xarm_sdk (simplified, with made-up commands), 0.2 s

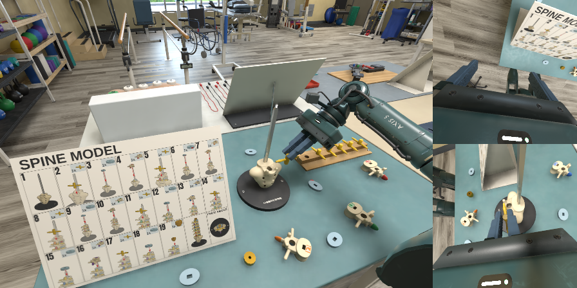R 453 -351 161, 1 71 -71, 100 -1 0, 12. L 361 298 380, 0 0 -100, 0 -100 0, 110. Base. Head -18 38. Camera 111 -27 525, 75 -24 -62, -31 -95 0
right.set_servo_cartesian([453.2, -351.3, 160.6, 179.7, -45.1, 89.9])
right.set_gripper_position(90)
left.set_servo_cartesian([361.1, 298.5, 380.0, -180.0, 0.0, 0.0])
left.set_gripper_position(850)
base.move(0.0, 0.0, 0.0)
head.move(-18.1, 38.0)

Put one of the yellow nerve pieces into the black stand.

right.set_servo_cartesian([457.1, -334.3, 158.9, 179.7, -45.1, 89.9])
right.set_gripper_position(0)
base.move(-0.1, 0.0, 0.0)
